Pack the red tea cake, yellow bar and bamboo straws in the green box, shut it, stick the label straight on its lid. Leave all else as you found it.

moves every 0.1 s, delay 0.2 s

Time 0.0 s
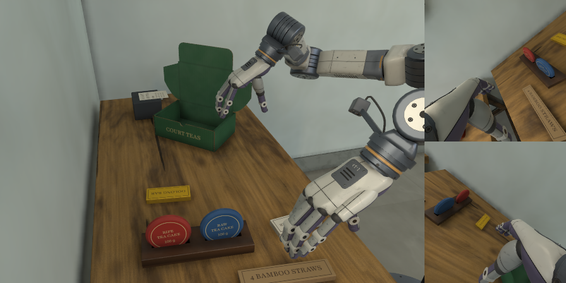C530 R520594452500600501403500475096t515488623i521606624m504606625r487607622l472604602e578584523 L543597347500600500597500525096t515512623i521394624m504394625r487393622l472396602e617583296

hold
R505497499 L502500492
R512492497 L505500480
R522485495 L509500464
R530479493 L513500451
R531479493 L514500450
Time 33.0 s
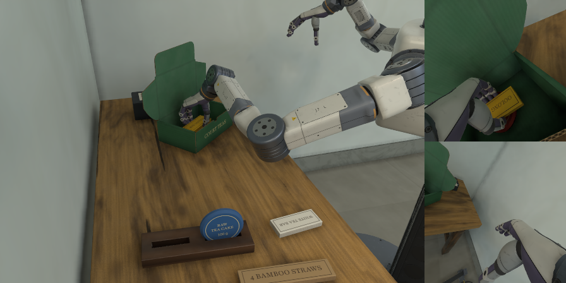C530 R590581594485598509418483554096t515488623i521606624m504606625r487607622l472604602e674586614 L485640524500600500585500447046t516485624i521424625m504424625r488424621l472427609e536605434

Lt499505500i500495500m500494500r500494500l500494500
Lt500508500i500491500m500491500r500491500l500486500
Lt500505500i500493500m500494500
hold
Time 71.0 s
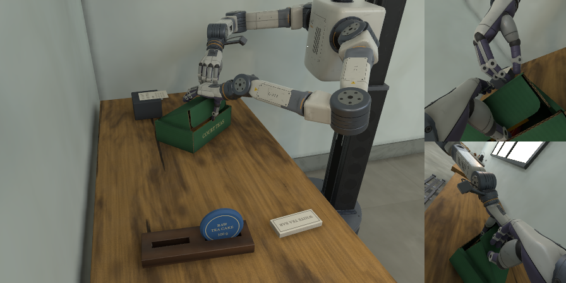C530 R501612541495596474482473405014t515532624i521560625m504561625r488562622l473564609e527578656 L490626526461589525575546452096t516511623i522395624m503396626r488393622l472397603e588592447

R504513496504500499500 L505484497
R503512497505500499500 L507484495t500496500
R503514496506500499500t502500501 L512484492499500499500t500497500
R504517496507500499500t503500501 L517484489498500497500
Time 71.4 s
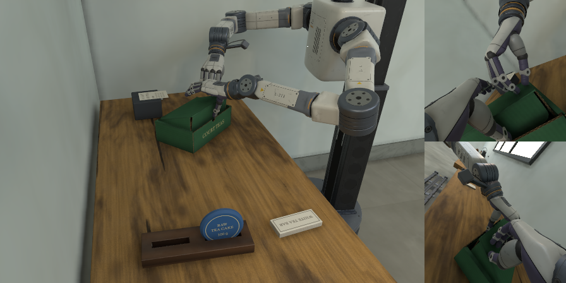C530 R503617540496598479481478404014t513532624i521561626m504561625r488562622l473564609e527577654 L492620525454584529570555455096t515511623i521394624m504394626r488393622l472397603e592592445

R504517496508500498500t503499501 L517480488497500495500
R503515497508500498500 L515477490497500494500t500496502i500505501m500503500r500504500l500503502
R502514498507500499500t503499500 L511475493496500493500t500495502i500508501m500505500r500505500l500504502
R501513498505500499500 L508477495496500493500i500508501l500504502
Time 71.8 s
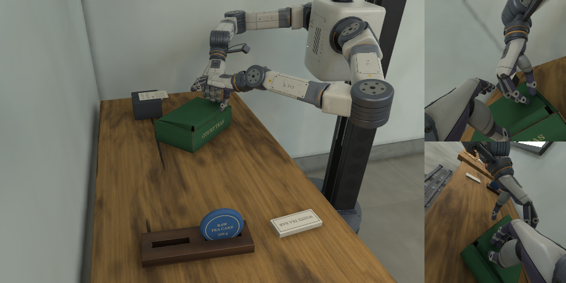C530 R504622539497599487481487403014t514533624i521561626m504561625r488562622l473564609e526577650 L497614521457586527572551454096t515508623i521394624m504394626r488393622l472397603e597584442

R500510499504500499500t502499500 L504485497497500495500t500497500m500505500r500504500l500502501
R500508499 Lm500505500r500504500
R500505499 Li500501500m499500500r500504500
R500504500501500500500 Lt500492501i500505501m500501500
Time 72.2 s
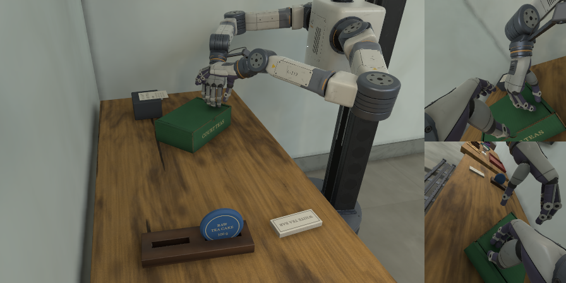C530 R505627539499600496481496402014t516533624i521561626m504561625r488562622l473564609e525576646 L501606519464591523576542451086t515503625i521403626m504400625r488399622l473403606e598579441

R500504500 Lt500501500i499500500m500501500
Li500499500
R500504500 Lt500504499m500502500
hold
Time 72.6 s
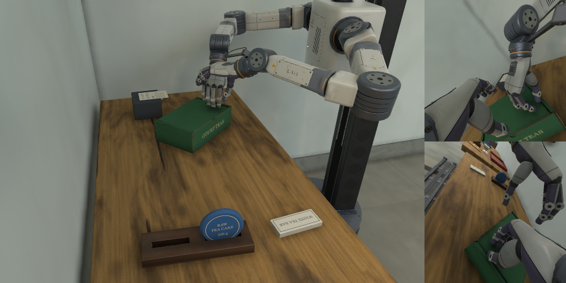C530 R505627539499600497481497402014t515532624i521561626m504561625r488562622l473564609e525576645 L501606519464591523576542451082t515500625i521405626m504402625r488402622l473403606e598579441

R500503500 Lt500498500i500502500m500503500r499503500l500503502
R500494500t501499501 L498495501500497503500t500488500i500511500m500512500r499511500l500511503
R500481501e499487502 L495488503501493506500t500488500r500511500
R499463509498505501500 L492479508501487510500t500489500i500510500m500512500r500511500l500512501
R499452519497511501500t499500500 L488473512502481514500t500489500i500510500m500512500r500511500l500513500
